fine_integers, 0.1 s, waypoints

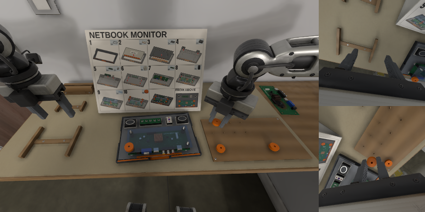R 373 -164 925, 0 -1 -100, -57 -82 0, 24. L 339 326 964, 0 0 -100, 15 -99 0, 70. Base. Head 4 47. Camera 120 5 1255, 68 4 -73, 7 -100 0
37283,-16437,92550,29896,-9445,54,2403,33861,32565,96399,-31306,-2334,-2,7011,0,0,0,659,8214

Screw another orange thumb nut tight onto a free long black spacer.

36003,-8773,93383,31255,-3041,54,1409,33797,32523,96362,-31307,-2340,-61,7010,0,0,1,614,8214
